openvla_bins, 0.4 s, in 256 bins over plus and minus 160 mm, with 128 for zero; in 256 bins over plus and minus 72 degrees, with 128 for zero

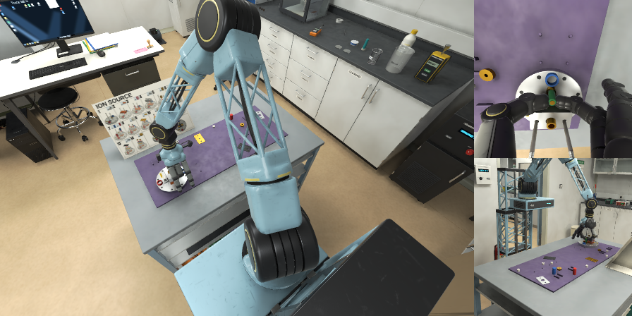R -286 67 1028, -2 68 73, 56 62 -55, 6, tips 0 -17 157, 30 98 175, 0 12 159, -30 95 176. Base. Camera 913, 0 -61 -80

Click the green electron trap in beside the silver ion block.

127 130 131 128 128 128 0 128 128 128 128 128 128 128 128 128 128 128 128 128 128 128
